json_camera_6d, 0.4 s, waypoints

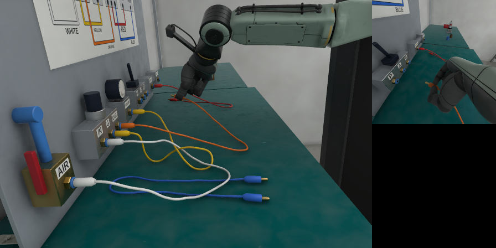R -18 -73 788, -43 83 36, 22 -28 93, 0, tips 23 44 128, 25 68 131, 8 54 76, -13 52 68. Base. Camera 280, -8 -94 -34
{"arm": {"position": [-0.018, -0.073, 0.788], "rotation": [-0.877, -0.476, 0.063, 0.221, -0.285, 0.933], "gripper": 0.000, "thumb": [0.023, 0.044, 0.128], "index": [0.025, 0.068, 0.131], "middle": [0.008, 0.054, 0.076], "ring": [-0.013, 0.052, 0.068]}, "base": [0.000, 0.000, 0.000]}

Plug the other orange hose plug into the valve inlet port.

{"arm": {"position": [-0.088, -0.064, 0.796], "rotation": [-0.959, -0.282, -0.016, 0.066, -0.278, 0.958], "gripper": 0.000, "thumb": [0.026, 0.061, 0.119], "index": [0.028, 0.051, 0.120], "middle": [0.008, 0.053, 0.076], "ring": [-0.013, 0.051, 0.067]}, "base": [0.000, 0.000, -0.001]}
